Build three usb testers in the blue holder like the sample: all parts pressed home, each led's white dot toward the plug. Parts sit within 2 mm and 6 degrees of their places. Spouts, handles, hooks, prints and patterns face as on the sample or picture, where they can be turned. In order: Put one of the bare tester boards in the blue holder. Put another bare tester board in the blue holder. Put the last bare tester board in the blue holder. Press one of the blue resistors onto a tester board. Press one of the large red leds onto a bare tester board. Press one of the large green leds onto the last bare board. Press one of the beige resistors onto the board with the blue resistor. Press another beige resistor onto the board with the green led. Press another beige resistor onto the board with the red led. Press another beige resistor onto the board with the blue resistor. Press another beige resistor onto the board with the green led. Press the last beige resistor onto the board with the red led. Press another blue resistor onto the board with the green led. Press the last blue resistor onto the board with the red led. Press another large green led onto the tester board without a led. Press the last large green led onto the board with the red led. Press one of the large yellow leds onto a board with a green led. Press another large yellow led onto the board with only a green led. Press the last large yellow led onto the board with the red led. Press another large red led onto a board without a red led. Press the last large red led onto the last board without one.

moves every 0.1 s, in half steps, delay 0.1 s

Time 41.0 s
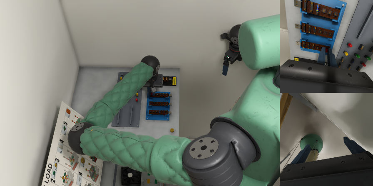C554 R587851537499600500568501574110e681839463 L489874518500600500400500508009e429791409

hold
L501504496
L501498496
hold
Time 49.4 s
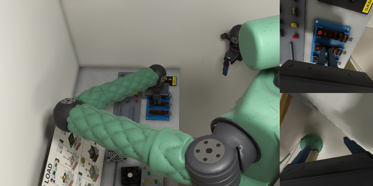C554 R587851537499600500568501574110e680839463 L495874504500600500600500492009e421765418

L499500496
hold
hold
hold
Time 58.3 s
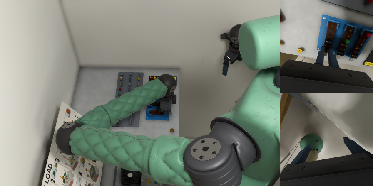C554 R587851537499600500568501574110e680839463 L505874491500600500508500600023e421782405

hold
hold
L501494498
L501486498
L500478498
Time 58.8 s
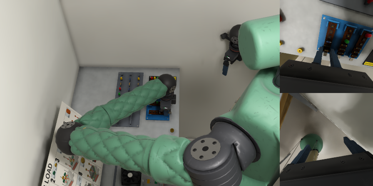C554 R587851537499600500568501574110e680839463 L505873491500600500508500600024e421782405

L493474504
L485474514
L472480530
L457486544e501480518
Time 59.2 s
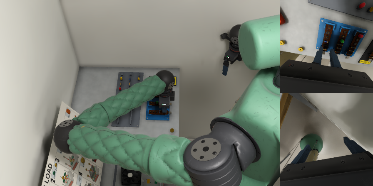C554 R587851537499600500568501574110e680839463 L502869494500600500508500600024e420779405

L446492555e501480522
L439496563e506486523
L436496566e508490525
L436496566e511490528
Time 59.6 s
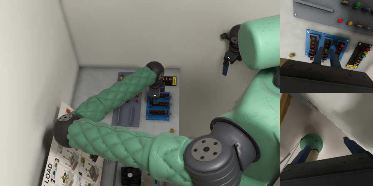C554 R587851537499600500568501574110e680839463 L491868506500600500508500600024e420776408

L436498566e514494530
L439500563e518498532
L442506558e520500532
L453512549
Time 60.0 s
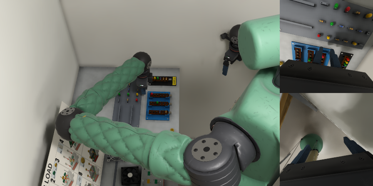C554 R587851537499600500568501574110e681839463 L478869520500600500508500600024e422773414

L466512535
L480510517
L489504507
L498498500500502500500
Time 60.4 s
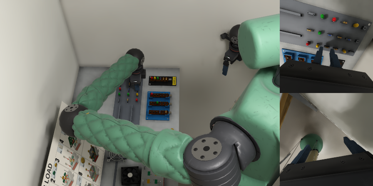C554 R587851537499600500568501574110e681839463 L471872528500600500508500600024e425774417

hold
hold
L501506496
L499516496
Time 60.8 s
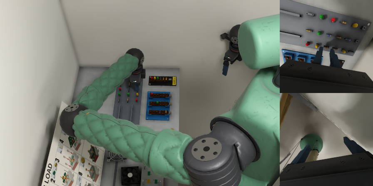C554 R587851537499600500568501574110e681839463 L471872528500600500509500600024e425774418

L500520498
L501516498
L501510498
L499504496
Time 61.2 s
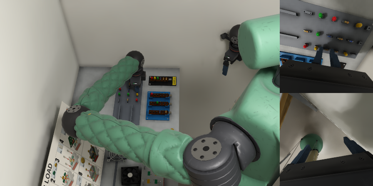C554 R587851537499600500568501574110e681839463 L471877528500600500509500600024e426777418

hold
L499496496500500500492
L500496498
hold
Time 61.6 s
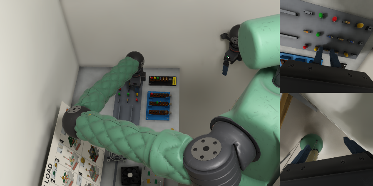C554 R587851537499600500568501574110e681839463 L471877528500600500509500600024e426777418

L501498498502500500493
hold
L499498496500500500494
L500494498
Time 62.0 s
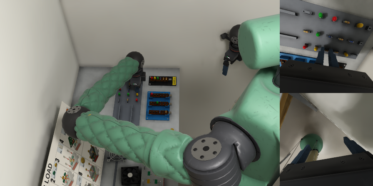C554 R587851537499600500568501574110e681839463 L471877528500600500509500600015e426777418

L500482498
L501468498
L508460492
L520462483e493482504
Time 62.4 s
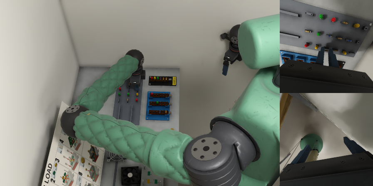C554 R587851537499600500568501574110e681839463 L472872527500600500509500600015e425775417

L538470470
L556480459
L570488449
L579494443500498500500
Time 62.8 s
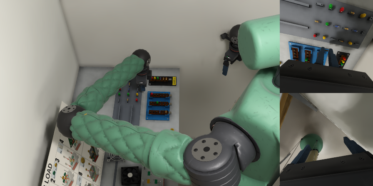C554 R587851537499600500568501574110e681839463 L483867519500600500508500600015e423773415

L582500442e508516500
L582502442e511518503
L574508449e511520503
L561512456
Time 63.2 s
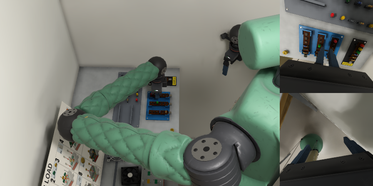C554 R587851537499600500568501574110e681839463 L500868508500600500508500600015e424777414

L544512468
L526510479
L513504486
L504500493
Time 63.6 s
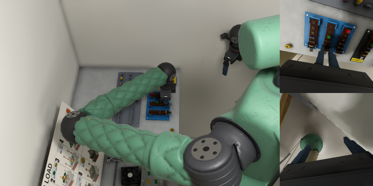C554 R587851537499600500568501574110e680839463 L506871503500600500508500600015e425780414

hold
hold
L500502498
L500506500
L500508498
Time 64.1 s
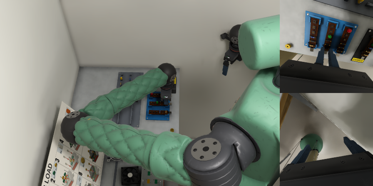C554 R587851537499600500568501574110e680839463 L506871503500600500508500600015e425780414

L500506498
L500506498
L500504498
L500502498
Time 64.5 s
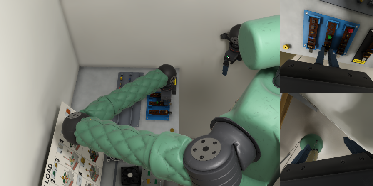C554 R587851537499600500568501574110e680839463 L506873503500600500508500600015e426781414

hold
hold
L500510498
L500522498
L500522498
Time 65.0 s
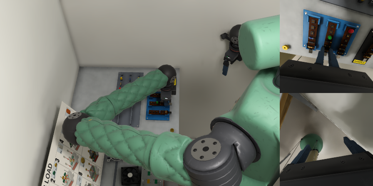C554 R587851537499600500568501574110e680839463 L506874503500600500508500600015e426782414

L500518498
L500510498
L500500498
L500498498
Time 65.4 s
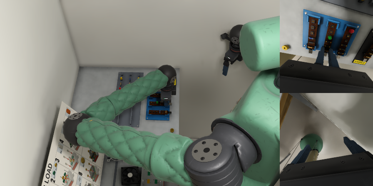C554 R587852537499600500568501574110e680839464 L506874503500600500508500600015e426782414

hold
hold
hold
L500498498502500501510
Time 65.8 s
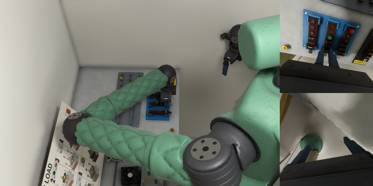C554 R587851537499600500568501574110e680839464 L506874503500600499508500600015e426782414

L500498498500500500509
L500498498500500500500
L501496498
hold
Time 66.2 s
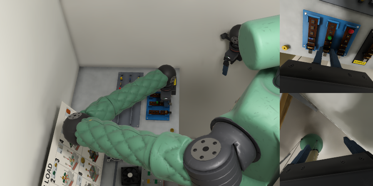C554 R587851537499600500568501574110e680839464 L506874503500600500508500600024e426782414

hold
hold
L499488496
L498478499
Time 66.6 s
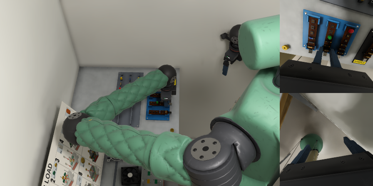C554 R587851537499600500568501574110e680839463 L506874503500600500508500600024e426781414

L491474504
L480474509
L460480520e493478504
L442486531e493478506
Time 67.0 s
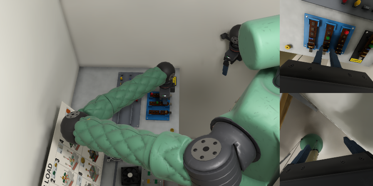C554 R587851537499600500568501574110e680839463 L504870505500600500508500600024e424779413

L426492543e495482505
L417496548e498488507
L413496549e500488508
L413496549e503490512
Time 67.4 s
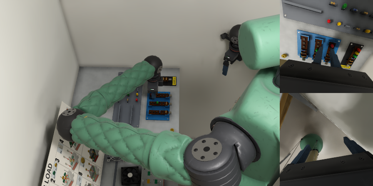C554 R587851537499600500568501574110e680839463 L489868514500600500508500600024e422774414

L415496548e506492515
L413498549e509494518
L412498551e512496522
L413500549e517502527
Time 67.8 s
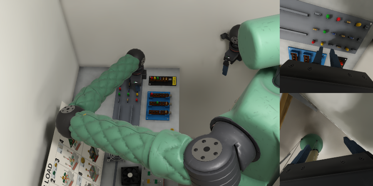C554 R587851537499600500568501574110e681839463 L468868527500600500508500600024e423771416

L422506542e519504528
L433512537
L453512526
L474510513
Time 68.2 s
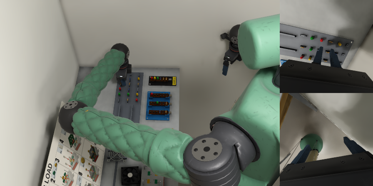C554 R587851537499600500568501574110e681839463 L453870536500600500508500600024e425772420

L486504503
hold
hold
L501496498500502500500
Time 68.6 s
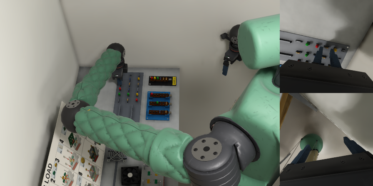C554 R587851537499600500568501574110e681839463 L449872538500600500508500600024e426773421

L500496498
hold
L499498496
L500506498
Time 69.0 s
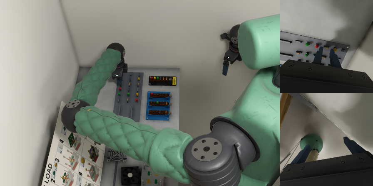C554 R587851537499600500568501574110e681839463 L449872538500600500509500600024e426773421

L500514498
L500516498
L501516498
L501510498
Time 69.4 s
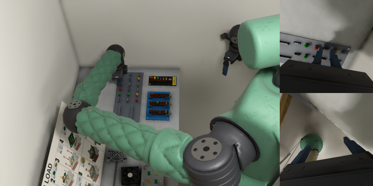C554 R587851537499600500568501574110e681839463 L449875538500600500509500600024e427774421

L501504496
hold
L501498498500500500492
L501498498
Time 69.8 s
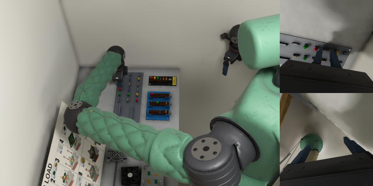C554 R587851537499600500568501574110e681839463 L449877538500600500509500600024e428775421

hold
L499496496502500500492
L500496498502500500493
hold
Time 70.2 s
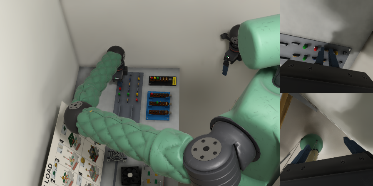C554 R587851537499600500568501574110e681839463 L449877538500600500509500600015e428775421

L501494498500500500494
L501482498
L501468498
L509460494e496480507
L522462488
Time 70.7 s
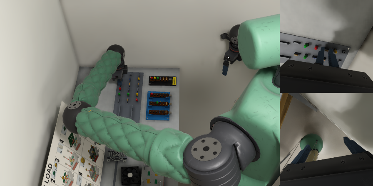C554 R587851537499600500568501574110e681839463 L449874538500600500509500600015e427774421

L541468482
L560480475
L575490469
L586496466
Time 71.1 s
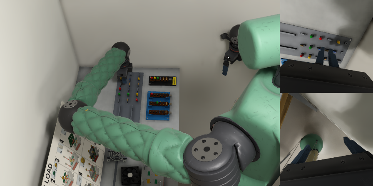C554 R587851537499600500568501574110e681839463 L460867534500600500509500600015e424771419

L588498465e511510512
L590496465
L590496465
L590498463
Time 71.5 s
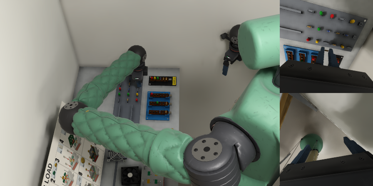C554 R587851537499600500568501574110e681839463 L479867527500600500509500600015e425773419

L588498464
L588502464e519514518
L580508467
L569512472
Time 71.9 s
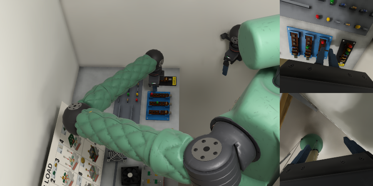C554 R587851537499600500568501574110e681839463 L496868520500600500509500600015e427775420

L548512480
L530508486
L512502491
hold
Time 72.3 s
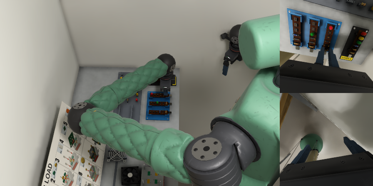C554 R587851537499600500568501574110e680839463 L507871516500600500509500600015e430779422

L499498496
hold
hold
L501502498
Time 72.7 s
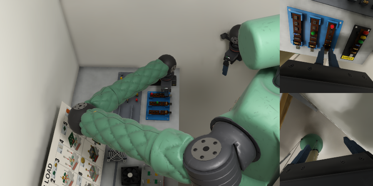C554 R587851537499600500568501574110e680839463 L507871516500600500509500600015e430779422

L501508498
L500510498
L500506498
L500506498
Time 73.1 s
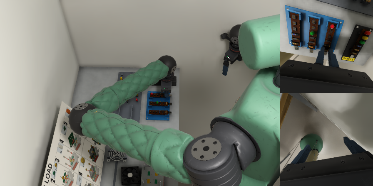C554 R587851537499600500568501574110e680839463 L507873516500600500509500600015e431780422

L501506498
hold
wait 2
L500504498
L500510498
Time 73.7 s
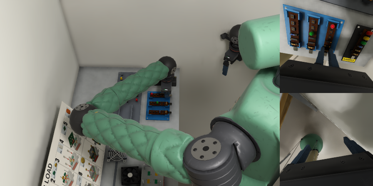C554 R587851537499600500568501574110e680839463 L507874516500600500509500600015e431781422

hold
hold
L499506496
L499500496
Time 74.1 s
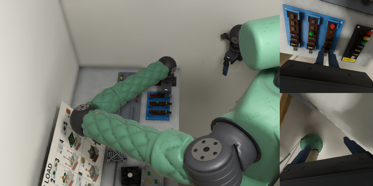C554 R587851537499600500568501574110e680839464 L507874516500600500509500600015e432781422

hold
hold
hold
L499498496500500502510
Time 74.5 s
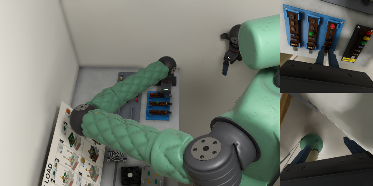C554 R587851537499600500568501574110e680839463 L507874516500600500509500600015e431781422

L500498498500500500509
hold
L501496498
L501486496
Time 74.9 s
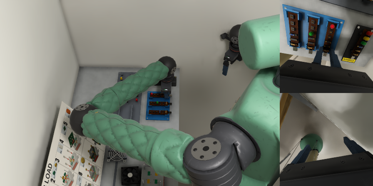C554 R587851537499600500568501574110e680839463 L507874516500600500509500600024e432781422

L497478497
L489474497
L474472494
L449478492
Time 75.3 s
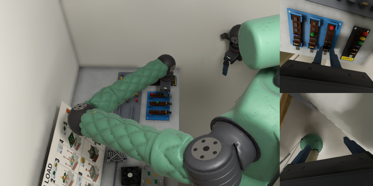C554 R587851537499600500568501574110e680839463 L505870516500600500509500600024e430779422

L425486490e471478474
L406492488e467476467
L394496489
L386500487
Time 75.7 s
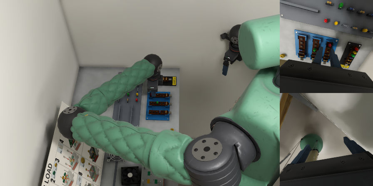C554 R587851537499600500568501574110e680839463 L488868514500600500509500600024e423774415

L389502487
L402506487
L417512490500500502500
L436512493
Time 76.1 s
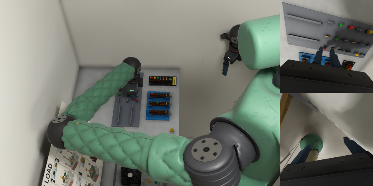C554 R587851537499600500568501574110e681839463 L464870512500600500508500600024e416772403

L464510495
L484504496e501498506
hold
hold
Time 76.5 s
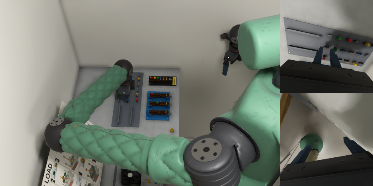C554 R587851537499600500568501574110e681839463 L458872512500600500509500600024e415771402

hold
L500506498
L500514498
L501518496
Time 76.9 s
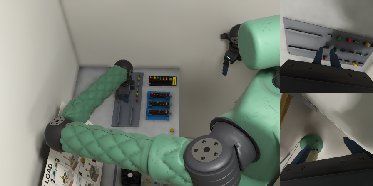C554 R587851537499600500568501574110e681839463 L458873512500600500508500600024e415771402

L501516498
L500512498
L500506498
hold
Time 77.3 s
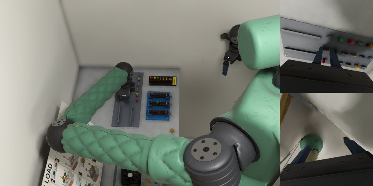C554 R587851537499600500568501574110e681839463 L458877512500600500508500600024e416773403

hold
L501496498500500500492
hold
hold
L501498496500500500493
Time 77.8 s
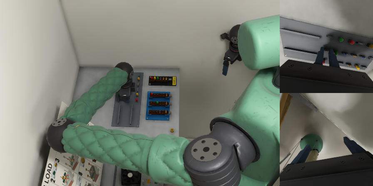C554 R587851537499600500568501574110e681839463 L459877512500600500509500600016e416774403

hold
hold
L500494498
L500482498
